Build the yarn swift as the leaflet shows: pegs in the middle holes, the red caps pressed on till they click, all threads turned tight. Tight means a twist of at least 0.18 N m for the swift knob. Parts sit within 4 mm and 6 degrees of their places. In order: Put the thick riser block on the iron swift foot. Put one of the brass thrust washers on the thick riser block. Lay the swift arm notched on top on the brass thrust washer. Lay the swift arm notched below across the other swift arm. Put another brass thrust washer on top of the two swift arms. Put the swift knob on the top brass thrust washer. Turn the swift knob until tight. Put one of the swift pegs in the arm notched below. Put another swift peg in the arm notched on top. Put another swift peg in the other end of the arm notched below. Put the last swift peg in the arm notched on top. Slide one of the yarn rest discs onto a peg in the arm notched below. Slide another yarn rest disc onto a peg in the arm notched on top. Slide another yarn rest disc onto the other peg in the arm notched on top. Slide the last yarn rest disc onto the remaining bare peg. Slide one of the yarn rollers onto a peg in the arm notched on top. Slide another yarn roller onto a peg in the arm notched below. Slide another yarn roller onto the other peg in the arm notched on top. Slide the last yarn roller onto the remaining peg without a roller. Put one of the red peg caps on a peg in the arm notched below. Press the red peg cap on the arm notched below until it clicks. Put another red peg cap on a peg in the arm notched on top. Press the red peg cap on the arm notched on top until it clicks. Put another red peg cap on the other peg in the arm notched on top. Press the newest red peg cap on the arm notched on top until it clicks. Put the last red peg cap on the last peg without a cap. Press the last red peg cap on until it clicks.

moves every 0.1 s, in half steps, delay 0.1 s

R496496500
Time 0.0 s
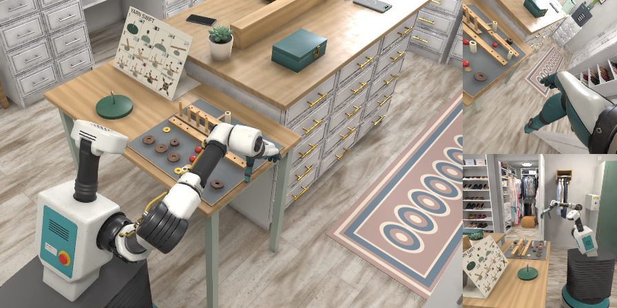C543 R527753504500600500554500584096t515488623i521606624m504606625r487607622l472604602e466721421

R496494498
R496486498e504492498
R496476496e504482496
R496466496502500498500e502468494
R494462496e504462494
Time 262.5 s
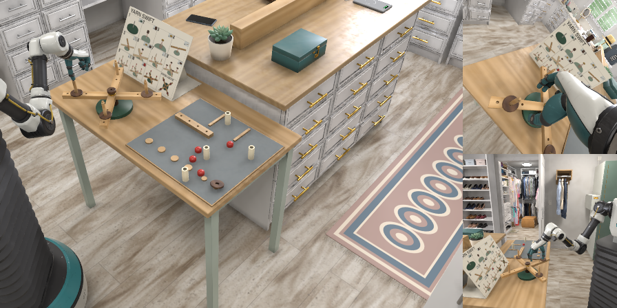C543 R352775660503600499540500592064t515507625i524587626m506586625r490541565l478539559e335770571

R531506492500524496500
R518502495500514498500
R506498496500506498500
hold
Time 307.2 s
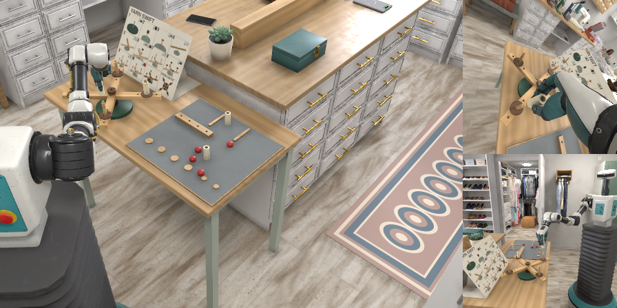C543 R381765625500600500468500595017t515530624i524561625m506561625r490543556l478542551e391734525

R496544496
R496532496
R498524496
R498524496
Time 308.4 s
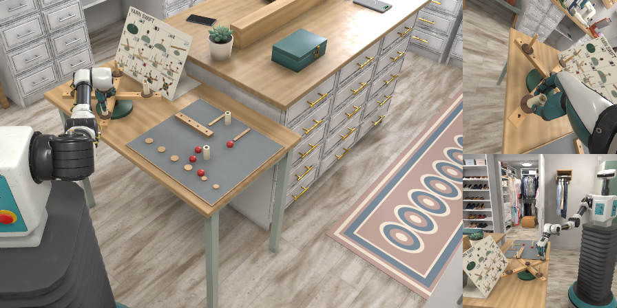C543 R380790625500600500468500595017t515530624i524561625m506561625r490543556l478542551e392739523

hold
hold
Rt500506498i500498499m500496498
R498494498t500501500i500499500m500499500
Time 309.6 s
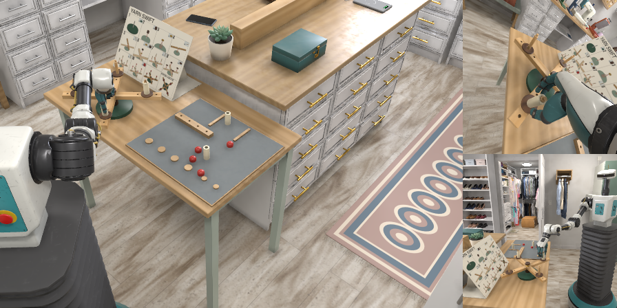C543 R380791625500600500468500595037t515520625i524573625m506573626r490541562l478539556e392739523

R498458498r500500502l500500502
R504432496500502500500r500500502
R513412491500504500500l500500501
R537426481500512500500l500500501
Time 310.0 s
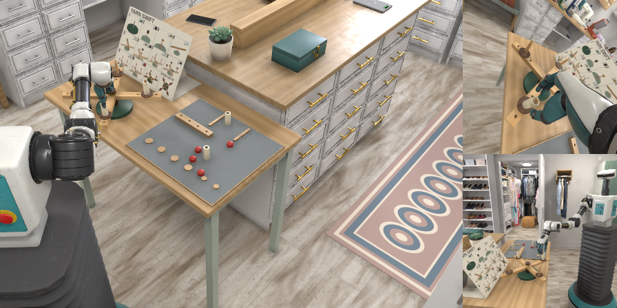C543 R381781624500600500469500595042t515518625i524575625m506576626r490540565l478538558e392739523

R568466469500524500500r500500501
R593502457498532500500l501501501
R601512456498534500500
R599512456500534500500
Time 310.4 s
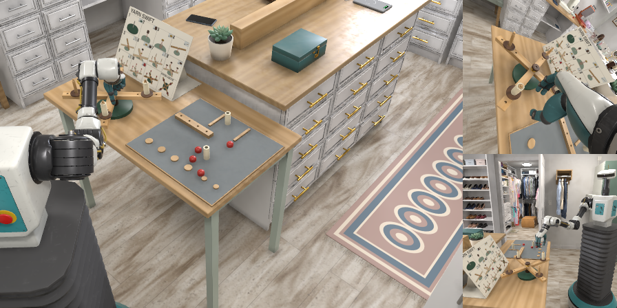C543 R396776618500600500485500599042t515518625i524575625m506576626r490540566l479539559e396746519

R597514457500534500500
R597514455500534500500
R597512457498532498500
R599512456498534498500
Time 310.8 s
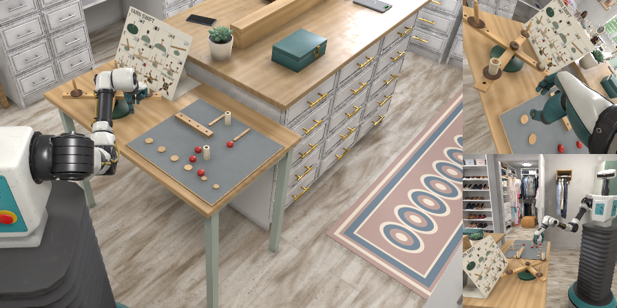C543 R417779610499600500510500600042t515518625i524575625m506576626r490540566l479539559e405756512

R599512456500534500500
R597514457500534500500
R597514457500532500500
R597514457500534498500
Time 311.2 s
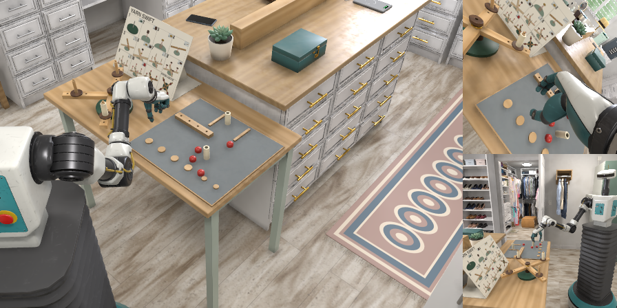C543 R437782601499600500533500594042t515518625i524575625m506576626r490540566l479539559e417762505

R597512457500534498500
R597512457500534500500
R597512459500532500500
R597512459500534500500
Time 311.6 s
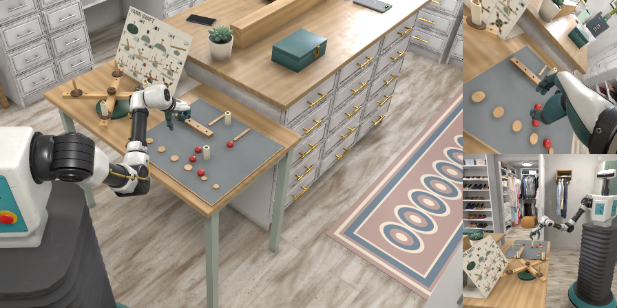C543 R458786593499600500555500584042t515518625i524575625m506576626r490540566l479539559e430764498

R599512456500534500500
R591514459500532498500
R583516462500528498500
R560522471500520500500
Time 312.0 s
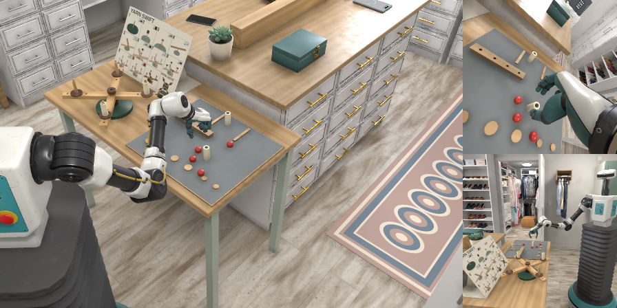C543 R478789585500600500573500569042t515518625i524575625m506576626r490540566l479539559e443763492

R529528484500510500500
R506524496
hold
hold
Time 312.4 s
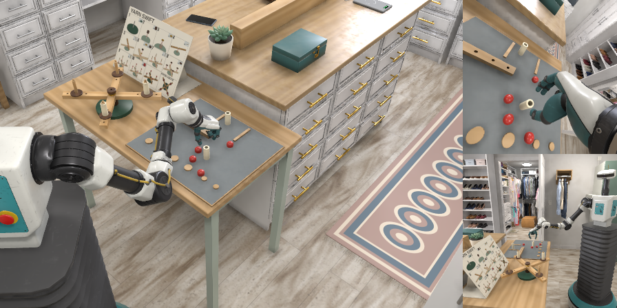C543 R484795583499600500577500563042t515518625i524575625m506576626r490540566l479539559e447762489

hold
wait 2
R500520496500502498500t500505500i500495500m500494500
R500544496
R498558494t500505500i500495500m500494500
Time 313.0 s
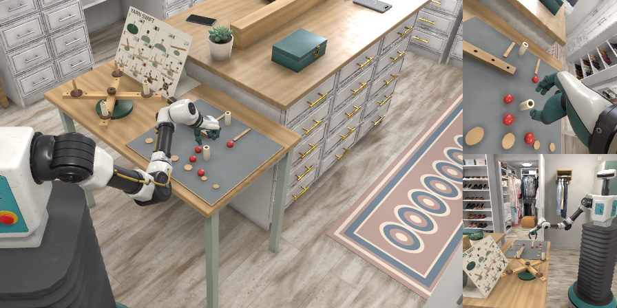C543 R485796583500600500578500563041t515519625i524575625m506575626r490540566l479539559e447763489

R498552496500500500500t500505500i500495500m500494500
R498540498t500504500i500495500m500494500
R498522498t500505500i500495500m500494500
R498508498t500505500i500495500m500494500
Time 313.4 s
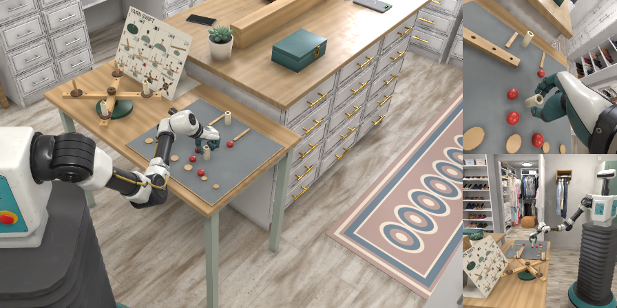C543 R485808582500600500578500563026t515525625i524568625m506567626r490540566l479539559e444765488

R498502498t500505500i500495500m500494500
R498500498t500505500i500495500m500494500
R498500498t500502499i500499500m500498499
Rt501507498i499498499m500498498r500500499l500500499
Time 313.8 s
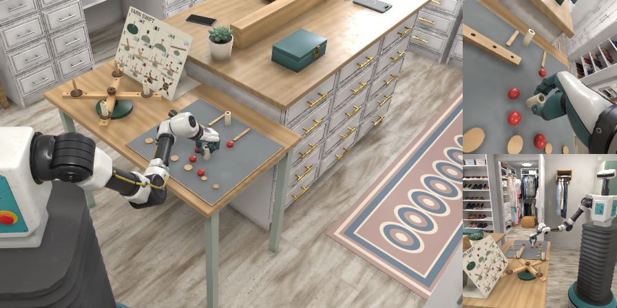C543 R485809582500600500578500563018t515529625i524563626m506560626r490540566l479539559e443765488

Rt501512496i499496498m500496497r500500497l500500497
Rt501513496i499495498m500495497
Rt501512497i499494498m500494498r500500497l501500497
Rr500500497l501501498
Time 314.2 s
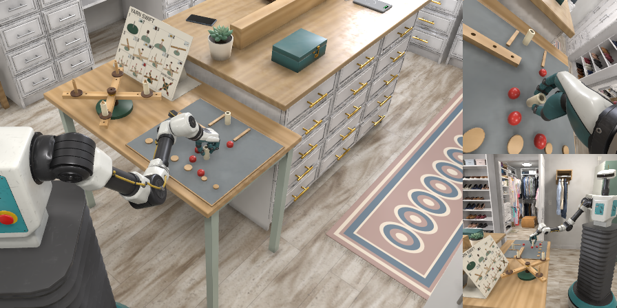C543 R485810582500600500578500563016t515530624i524563625m506561625r490540563l479539557e443765488

R498490498l501501498
R498476498r500500497l500500498
R498454500
R498430500r500500497l500500498
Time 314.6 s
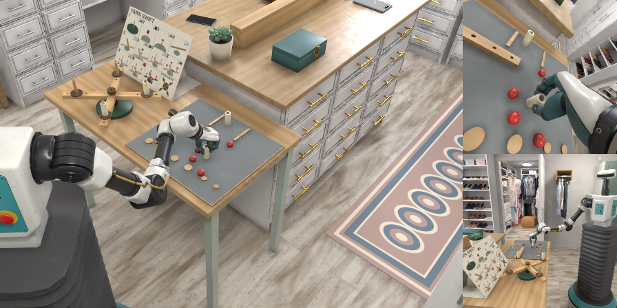C543 R485807582500600500578500563016t515530624i524563625m507560625r490540560l479540554e444765488

R498410500
R498396498
R492394503500496500500r499501498l500501499
R485400511498488500500
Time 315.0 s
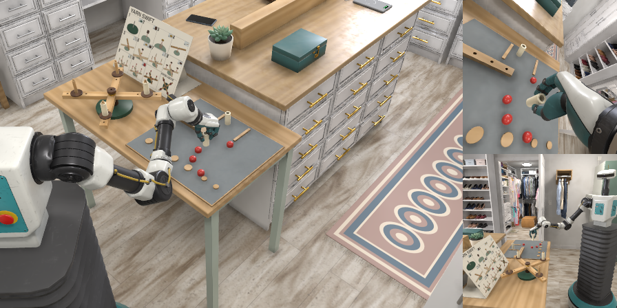C543 R484789582500600500578500563016t515530624i524563625m507560625r490540558l479540552e447762489

R481424515498482500500
R481458515500482500500r500502499l500501499
R485484511500486500500
hold
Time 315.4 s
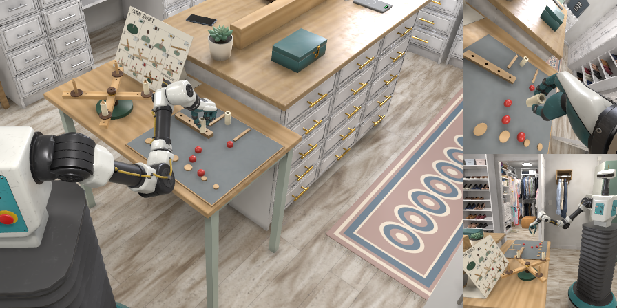C543 R481777585500600500570500571016t515530624i524563625m507560625r490542556l478541551e449758494

hold
hold
B502501503
B508505513
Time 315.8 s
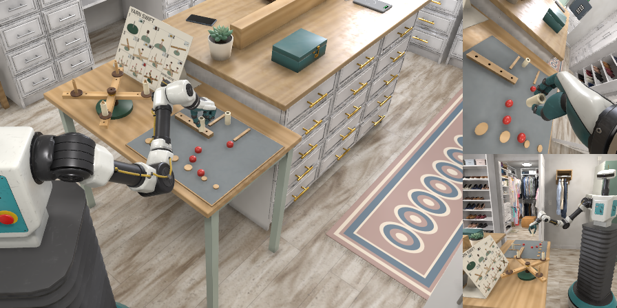C543 R481777586500600500569500573016t515530624i524563625m507560625r490543556l478542551e449758495

B516510528
B523515542
B530520554
B536524564
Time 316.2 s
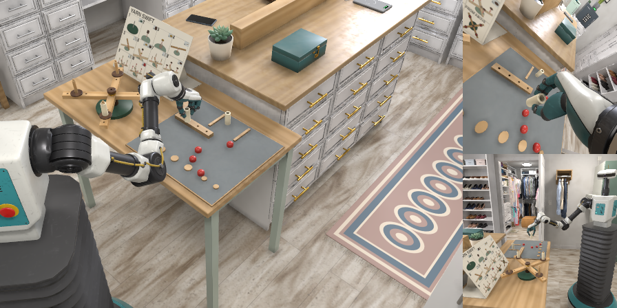C543 R462777603500600500562500579016t515530624i524563625m507560625r490543556l478542551e441758506

B540526571
R498496498 B541528574
B540528573
B539527571
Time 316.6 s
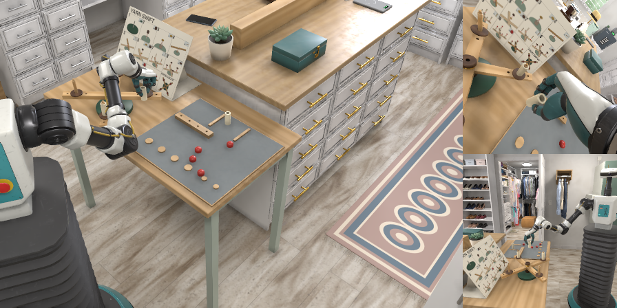C543 R414777636500600499544500590016t515530624i524563625m507560625r490543556l478542551e415758536

B535524565
B530520555
B524516543
B517511530
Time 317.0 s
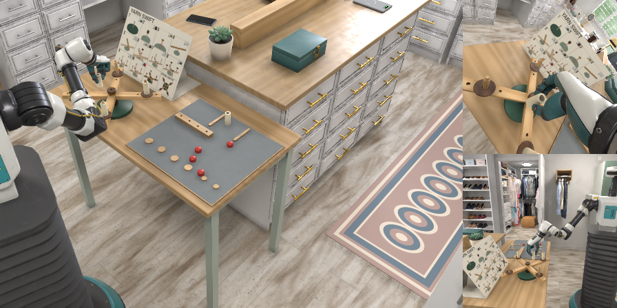C543 R368777655501600500527500596016t515530624i524563625m507560625r490543556l478542551e386758557

B508505515
hold
hold
hold
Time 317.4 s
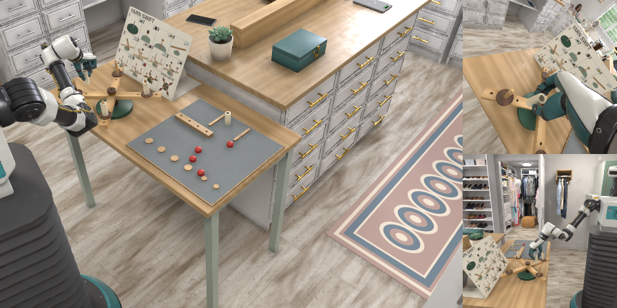C543 R358777658501600500523500597016t515530624i524563625m507560625r490543556l478542551e377758563

hold
hold
hold
hold
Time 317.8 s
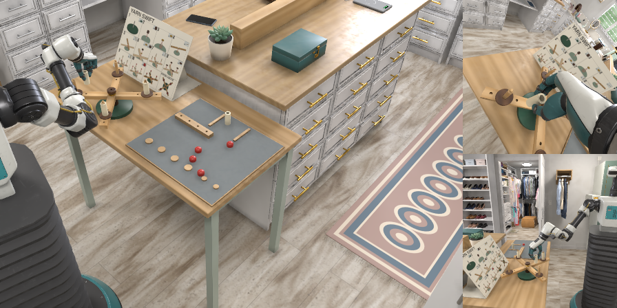C543 R358777658500600500523500597016t515530624i524563625m507560625r490543556l478542551e376758563

hold
R486484499500506500500
R468470504500514500500
R450460508500520500500
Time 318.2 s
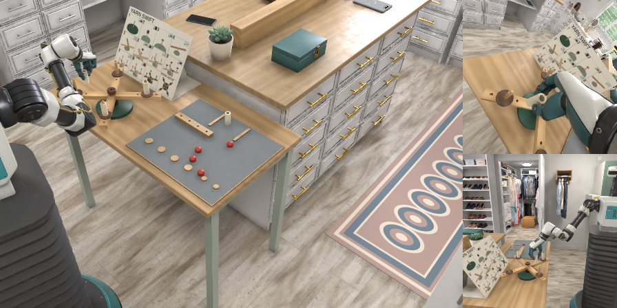C543 R356775658500600500526500597016t515530624i524563625m507560625r490543556l478542551e375758564

R448458508502520500500
R452462508502518500500
R462466505500516500500
R472474504500512500500
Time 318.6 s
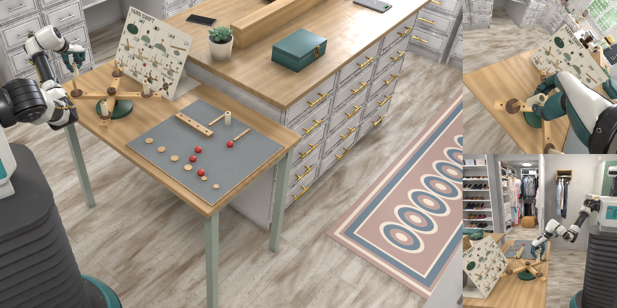C543 R346768660500600500538500592016t515530624i524563625m507560625r490543556l478542551e360755568

R480480501500510500500
R490488499
hold
hold
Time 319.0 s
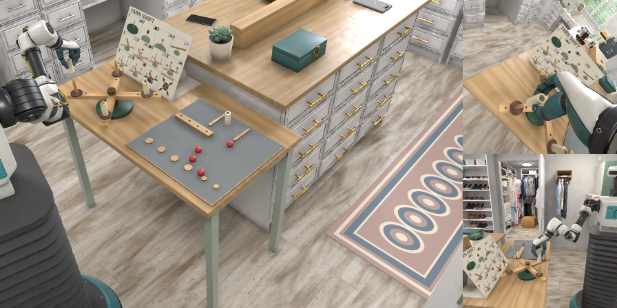C543 R343765661500600500544500590016t515530624i524563625m507560625r490543556l478542551e353752570

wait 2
R500516498
R500536496
R500542496
R500534496
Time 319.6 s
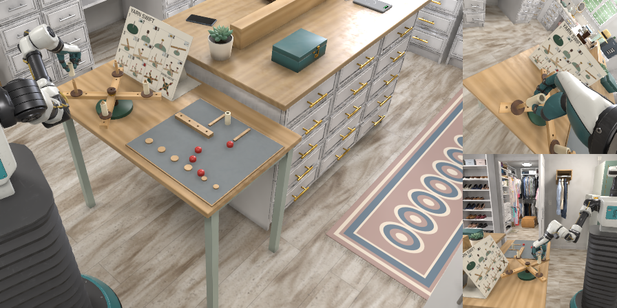C543 R343770661500600500544500590016t515530624i524563625m507560625r490543556l478542551e354753568

R500526498
R498524496
R500528496
R500538496
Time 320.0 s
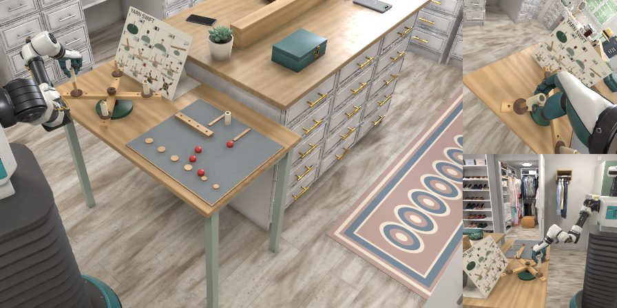C543 R343777661500600500544500590016t515530624i524563625m507560625r490543556l478542551e355756566

R500548498
R498556498
R500548498
R500532496
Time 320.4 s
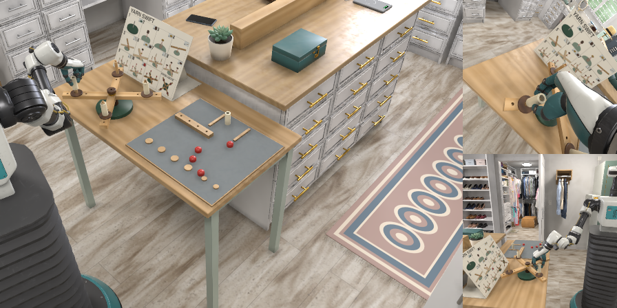C543 R343788661500600500544500590016t515530624i524563625m507560625r490543556l478542551e355758564

R500514496
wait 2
Rt500509498i499496499m499496499
R500494498t500503500i500499500m500499500
Rt500499500i500501500m500501500
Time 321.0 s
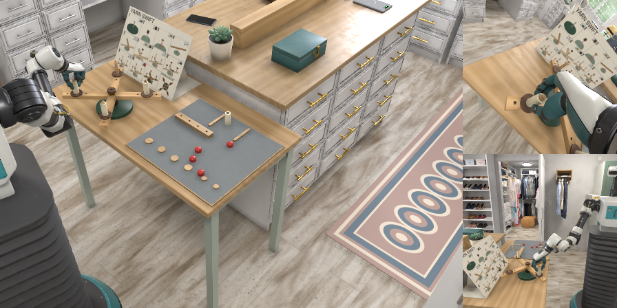C543 R343791661500600500544500590016t515530624i524563625m506560625r490543556l478542551e355759563

R500494498t500497500i500503500m501503500
Rt500495500i500505500m500505500
Rt500491500i500509500m500512500r500499502l500498504
Rt500494500i500506500m500509500r500498506l500499503
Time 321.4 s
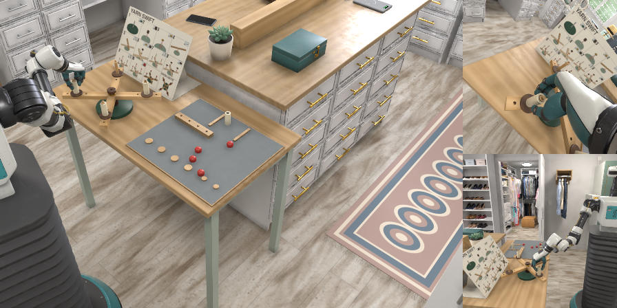C543 R343791661500600500544500590023t515527625i524566625m507563626r490543556l478542551e355759563

Rr500499504l501498506
Rr500499503l500500503
R498484496t500497500i500504500m500504500r500500502l500500503
R498464496l500500502
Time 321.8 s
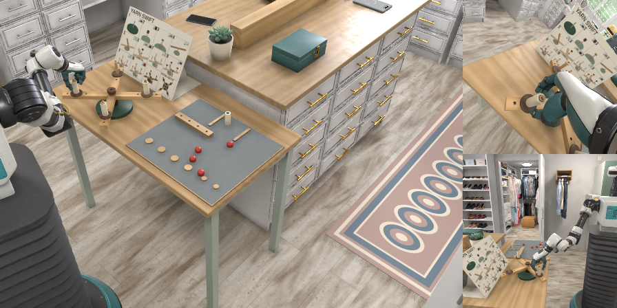C543 R343790661500600500544500590036t515521625i524572625m507572626r490541561l478540556e355759563

R502438498i500503500r500500502
R506416498r500500502
R522416498r500500502l501500501
R550438500r500500502
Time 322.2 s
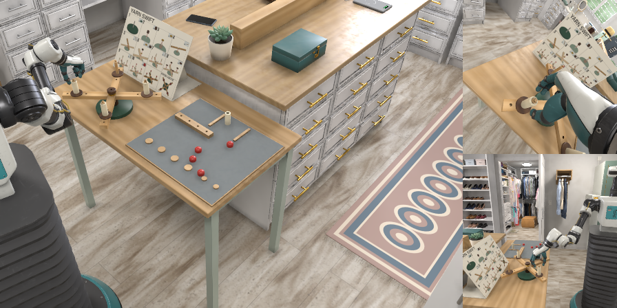C543 R343780661500600500544500590042t515518625i524576625m507576626r490541563l478540558e355757565

R564468501
R556484502l500499501
R534494499
Rr500500501
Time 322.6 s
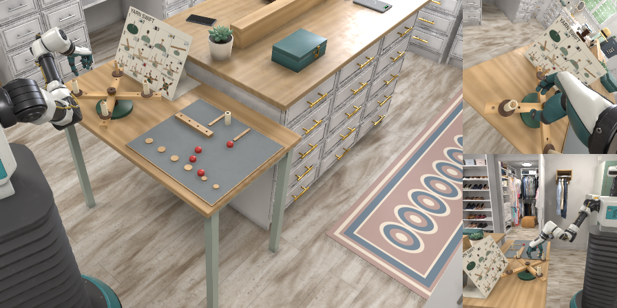C543 R354772662500600500544500590043t515518625i524576625m507576626r490541565l479539559e364755568

hold
R498494498
hold
hold
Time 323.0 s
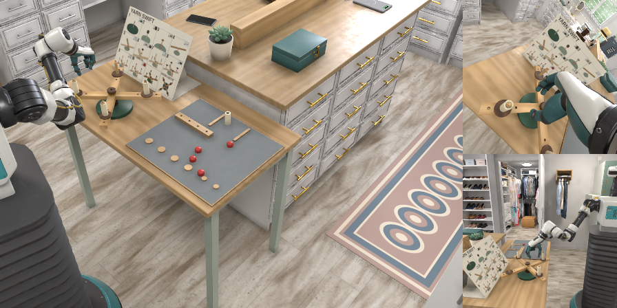C543 R356772662500600500544500590043t515518625i524576625m507576626r490541566l479539560e366755568

hold
B500498497
B500491488
B500482475
